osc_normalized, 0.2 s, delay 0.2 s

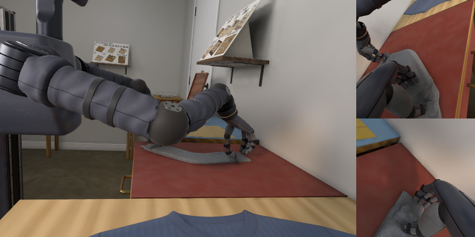R 675 -53 832, 0 0 -100, 98 17 0, 44, tips 15 16 124, 21 75 125, 4 74 125, -13 75 121, -28 77 109. L 393 37 830, 5 -6 -100, -68 73 -7, 46, tips 15 -16 124, 21 -77 125, 4 -77 125, -13 -77 121, -27 -79 109. Base. Camera 298 -797 1067, 20 96 -17, 98 -19 8

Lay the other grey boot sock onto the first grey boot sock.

[0.000, 0.001, 0.011, 0.000, 0.000, 0.000, 0.17, 0.000, 0.000, 0.000, 0.000, 0.000, 0.000, 0.000, 0.000, 0.000, 0.000, 0.000, 0.000, 0.000, 0.000, 0.000, -0.002, -0.004, -0.037, 0.000, 0.000, 0.000, 0.05, 0.000, 0.000, 0.000, 0.000, 0.000, 0.000, 0.000, 0.000, 0.000, 0.000, 0.000, 0.000, 0.000, 0.000, 0.000, 0.000, 0.000, 0.000]
